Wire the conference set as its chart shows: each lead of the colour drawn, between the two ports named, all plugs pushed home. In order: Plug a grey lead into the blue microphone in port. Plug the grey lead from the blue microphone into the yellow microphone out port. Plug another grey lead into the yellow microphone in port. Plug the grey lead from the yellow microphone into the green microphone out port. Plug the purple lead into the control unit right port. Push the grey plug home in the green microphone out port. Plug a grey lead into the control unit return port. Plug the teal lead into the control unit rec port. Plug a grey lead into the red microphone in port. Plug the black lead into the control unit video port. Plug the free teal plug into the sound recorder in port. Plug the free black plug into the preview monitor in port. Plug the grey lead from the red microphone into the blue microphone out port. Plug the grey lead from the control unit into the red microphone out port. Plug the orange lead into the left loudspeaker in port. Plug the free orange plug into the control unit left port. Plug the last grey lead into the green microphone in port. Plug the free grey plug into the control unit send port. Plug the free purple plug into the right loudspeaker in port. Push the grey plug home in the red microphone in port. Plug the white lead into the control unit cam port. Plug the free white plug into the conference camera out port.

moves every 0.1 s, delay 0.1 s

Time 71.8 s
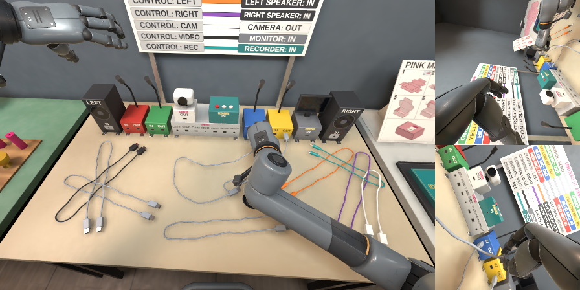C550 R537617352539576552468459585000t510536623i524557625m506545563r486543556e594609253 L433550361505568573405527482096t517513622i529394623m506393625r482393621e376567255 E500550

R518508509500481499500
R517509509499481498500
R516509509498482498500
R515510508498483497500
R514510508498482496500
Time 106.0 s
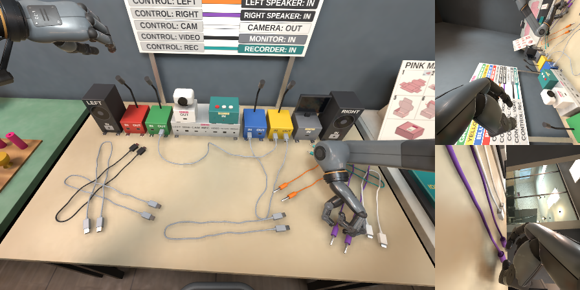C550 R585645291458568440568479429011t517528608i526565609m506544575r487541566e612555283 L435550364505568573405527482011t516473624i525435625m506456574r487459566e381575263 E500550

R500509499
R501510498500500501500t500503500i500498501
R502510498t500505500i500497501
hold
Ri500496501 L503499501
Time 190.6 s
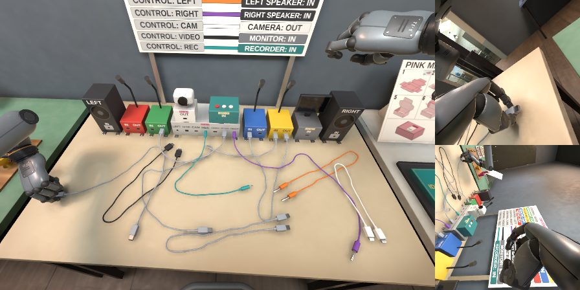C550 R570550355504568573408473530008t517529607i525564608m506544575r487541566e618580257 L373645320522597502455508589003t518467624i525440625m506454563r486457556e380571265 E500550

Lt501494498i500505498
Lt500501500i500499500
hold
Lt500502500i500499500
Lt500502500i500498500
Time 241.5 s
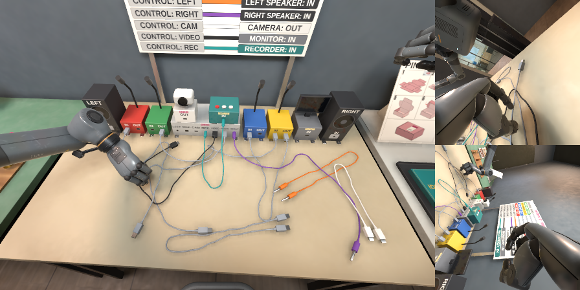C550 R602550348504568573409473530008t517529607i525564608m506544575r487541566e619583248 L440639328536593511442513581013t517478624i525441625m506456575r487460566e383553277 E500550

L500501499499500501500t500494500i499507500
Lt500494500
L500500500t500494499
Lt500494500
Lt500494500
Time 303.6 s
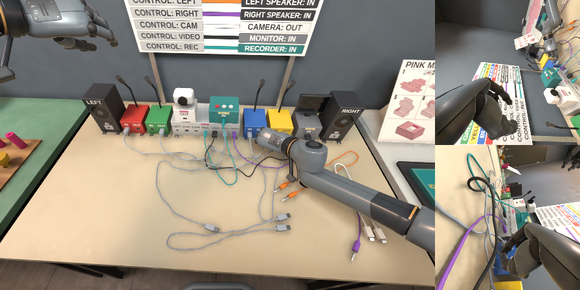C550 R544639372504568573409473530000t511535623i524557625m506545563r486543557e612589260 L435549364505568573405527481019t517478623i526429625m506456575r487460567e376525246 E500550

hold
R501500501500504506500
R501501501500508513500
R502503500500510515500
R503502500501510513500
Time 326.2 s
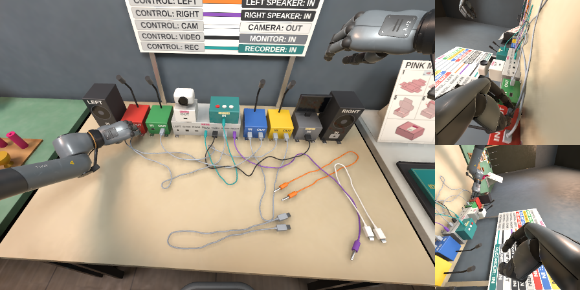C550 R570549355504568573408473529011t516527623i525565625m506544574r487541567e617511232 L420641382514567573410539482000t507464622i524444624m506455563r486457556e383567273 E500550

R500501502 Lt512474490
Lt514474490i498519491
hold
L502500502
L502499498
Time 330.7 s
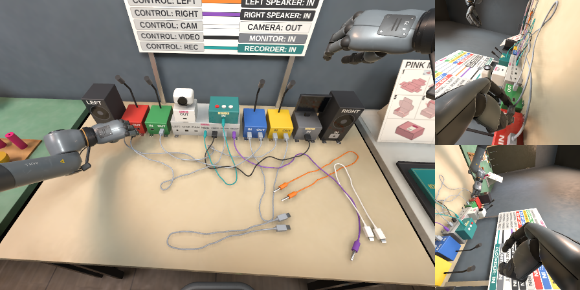C550 R570549356504568573408473530011t516527623i525565625m506544574r487541567e616511232 L419638377521570568409540487000t512463623i525439626m506455563r486457556e381562273 E500550

hold
hold
R500500499 Lt504487496
hold
hold
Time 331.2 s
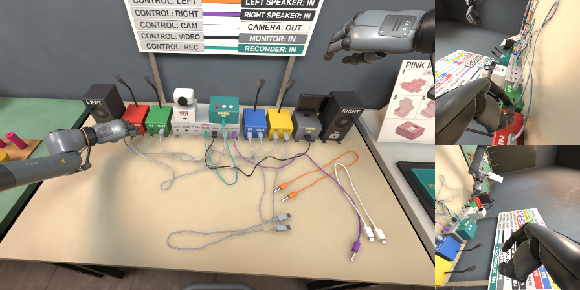C550 R570549355504568573408473530011t516527623i525565625m506544574r487541567e616511232 L419638378521570568409540487000t512463623i525440626m506455563r486457556e382562273 E500550

hold
L500503501500498499500
L500506502499497497500
L500508503499497497500
L500507504499497497500
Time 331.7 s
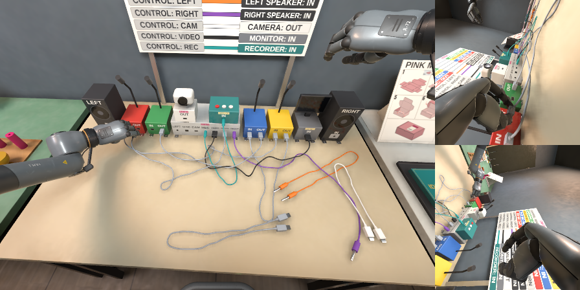C550 R570549355504568573408473530011t516527623i525565625m506544574r487541567e616511232 L420639378521570568411543484000t511463623i525440625m506455563r486457556e382563273 E500550

L500504505
L501501506
L501499506
L501500506
L501500505
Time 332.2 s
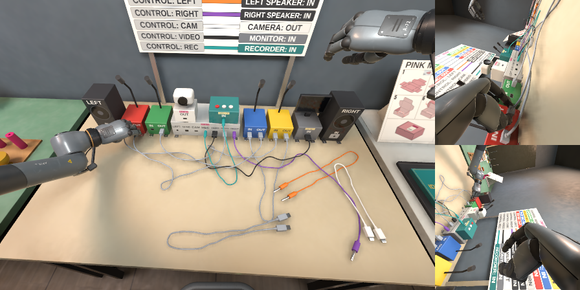C550 R570549355504568573408473530011t516527623i525565625m506544574r487541567e616511232 L420641381521570568412544481000t511463623i525440625m506455563r486457556e384566275 E500550

Lt504485495i499515495
L501499503t505482493i499518493
Lt505480492i498520492
L501500503t506477491i498523491
Lt507475490i498525489
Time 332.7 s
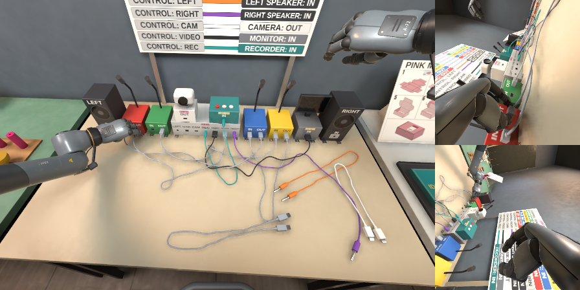C550 R570549355504568573408473530011t516527623i525565625m506544574r487541567e616511232 L420641382521570568412544481000t510462622i525440625m506455563r486457556e384566276 E500550

Lt508474489i498526488
hold
Lt509472487i498527486
L501499502500500497500t509470486i498529485
L501499502500500495500
L501500505
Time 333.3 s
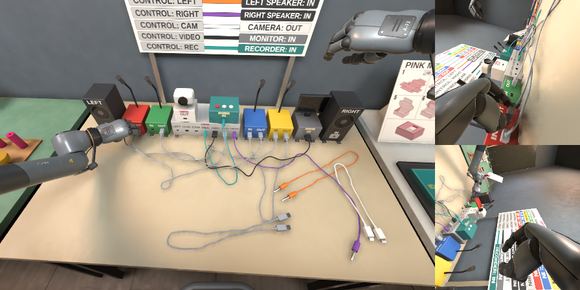C550 R570549355504568573408473530011t516527623i525565625m506544574r487541567e617511232 L420641382522570568413546481000t509462622i525442625m506455563r486457556e384566276 E500550

L502500507500500499500
L503500509
L503501510
L502501511
L502501512501500500500
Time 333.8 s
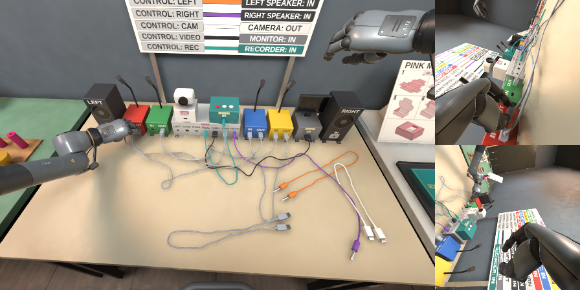C550 R570549356504568573408473529011t516527623i525565625m506544574r487541567e617511233 L420642383524570568415548480000t508462622i524442625m506455563r486457556e386568278 E500550

L502501514t512472487i498530483
R501502504 L503502516
L503502516
L502502516
L501502515
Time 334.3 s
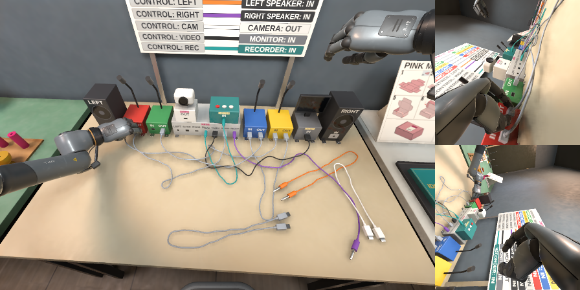C550 R570549356504568574408473529011t516527623i525565625m506544574r487541567e616511233 L420642385524569568415549481000t508464622i524444624m506455563r486457556e387569280 E500550

L500502514
L500500509
L500498505
L499499502
L500499501
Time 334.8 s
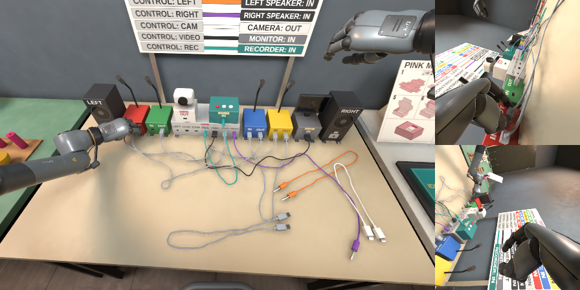C550 R570549356504568573408473529011t516527623i525565625m506544574r487541567e616511232 L420641384524569568415548480000t508464622i524445624m506455563r486457556e386568278 E500550

hold
R499500501 L500499502
L500499501
hold
L499499501
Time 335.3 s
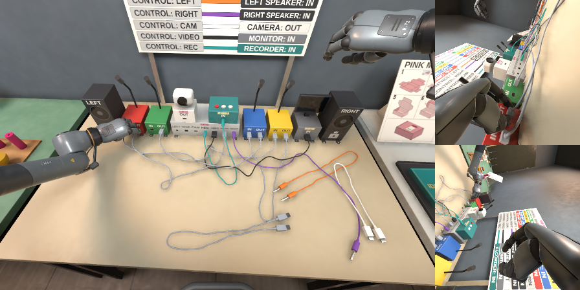C550 R570549356504568573408473530011t516527623i525565625m506544574r487541567e616511232 L420641383524569568415549480000t508464622i524445624m506455563r486457556e385568277 E500550

Lt513468486i498529484
L500500501500500500500t513467485i498529483
L501500501500500499500i498530483
L501501503
L501501505
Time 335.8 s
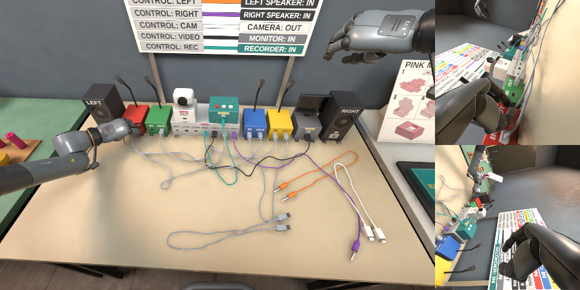C550 R570549356504568573408473530011t516527623i525565625m506544574r487541567e616511232 L420641383524569568415549480000t507464622i524444624m506455563r486457556e386568277 E500550

L501501507
R501501501 L502502509
L501502511
L501502512
R501502503 L502502514
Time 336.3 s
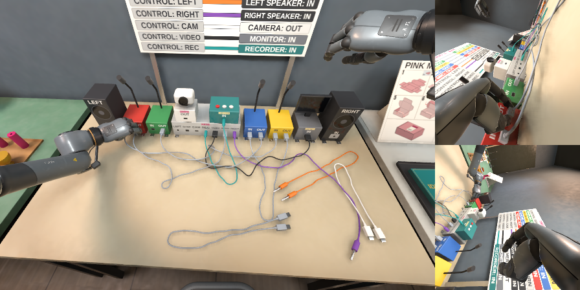C550 R570549356504568573408473529011t516527623i525565625m506544574r487541567e616511233 L420642385525569568415550481000t508464622i524445624m506455563r486457556e387569279 E500550

L502503516
R500502505499501500500 L502502517
R500503506 L502502517
hold
hold
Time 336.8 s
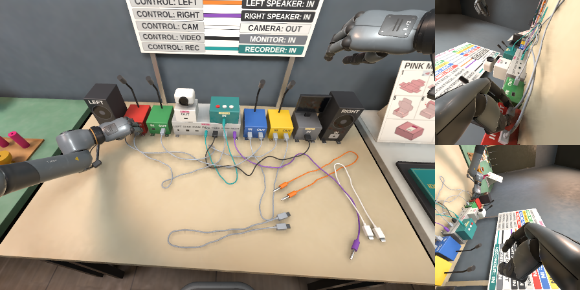C550 R570549356505568573408473530011t516527623i525565625m506544574r487541567e616511233 L421642386525569568415549480000t508464622i524445624m506455563r486457556e388570281 E500550

L501500510
L501498505
L501499502e498495500
L501499501
R499500501 L501499501
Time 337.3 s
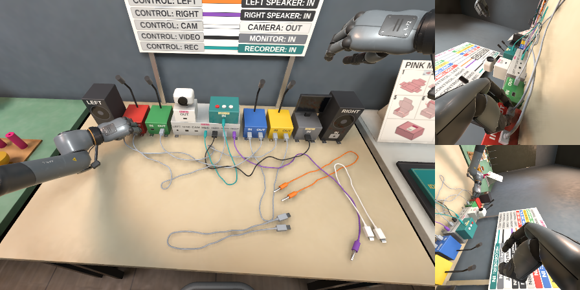C550 R570549355505568573408474530011t516527623i525565625m506544574r487541567e616511231 L420641384524569568415549480000t507464622i524445624m506455563r486457556e386568278 E500550

hold
R500500501500499500500 L501499501
R500501501
R500501501
hold
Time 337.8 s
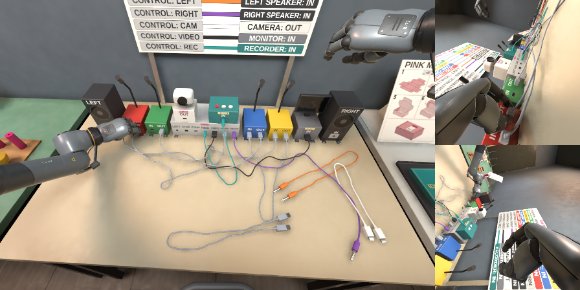C550 R570549355504568573408474530011t516527623i525565625m506544574r487541567e616511232 L420641384524569568415549480000t507464622i524445624m506455563r486457556e386568277 E500550

L500499501t510474490i498523488
Lt503491498i499508497
Lt500501500i500499500
L500499501t500501500i500499500
L500499501t500502500i500498500
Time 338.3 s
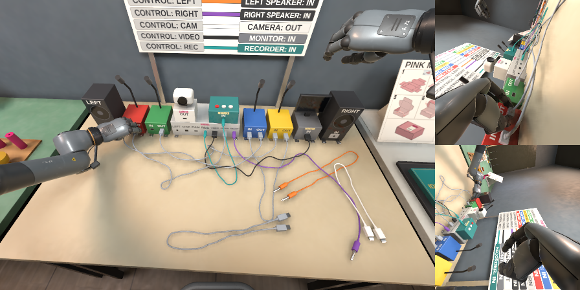C550 R570549356504568573408474530011t516527623i525565625m506544574r487541567e616511232 L420641384525569568415550480000t507466622i524443624m506455563r486457556e386568278 E500550

R500500500 Lt500502500i500498500
Lt502506500i501495500m500500502r500501502
Lt506507500i501493500m500501506r500501505
R501500499 L500501501t508507501i501495501m500500506r500502507
Lt509506501m500500506r500502506
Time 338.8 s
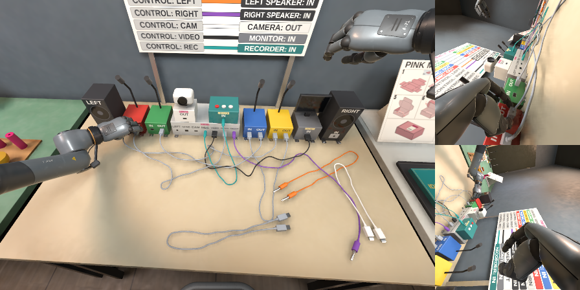C550 R570549355504568573408473530011t516527623i525565625m506544574r487541567e616511232 L420640384525569568415549481007t511469622i525437624m506456567r487458559e386567278 E500550

R499499500 L499502499500500501500t508505501m500500506r500501505
L500501497502500507500t507504501
L501500495503499514500t504502501m500501503r500500502
L502499494504499517500t499499501m500500502
L502498494504499517500t496497500m500500501r500500501
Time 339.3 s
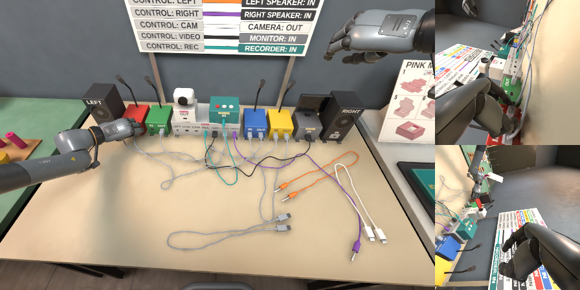C550 R570549355504568573408474530011t516527623i525565625m506544574r487541567e616511231 L420641383514569571409537481014t521476624i525435625m506456574r487460566e384566275 E500550

L501498496502499510500
hold
Lt499499500
Lt500497500i500504500
Lt500495500i500507500
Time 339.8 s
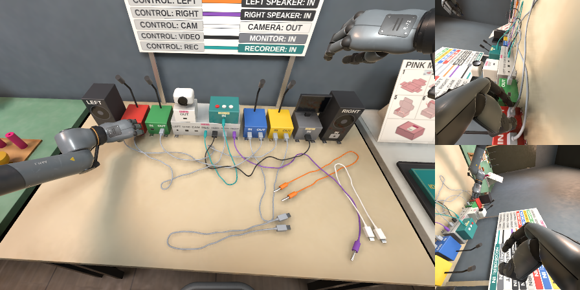C550 R570549355504568573408474530011t516527623i525565625m506544574r487541567e616511231 L420640382505568573405527481011t517473624i525436625m506456575r487460566e382564272 E500550

Lt500494500
L500500500t499495500i499507500
Lt500494498i499508497
Lt502483494i499519492m500500498r500500498
Lt504472488i498528485m500500497r500500497
